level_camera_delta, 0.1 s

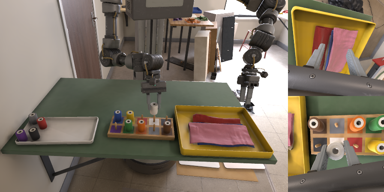R 55 545 726, 6 93 -37, -99 0 -16, 35. L 493 526 759, -8 90 -44, -4 -44 -90, 50. Base. Camera 664, 1 55 83, 100 -1 0

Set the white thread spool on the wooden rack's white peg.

R504503501500499500498 L500500500 B500500500
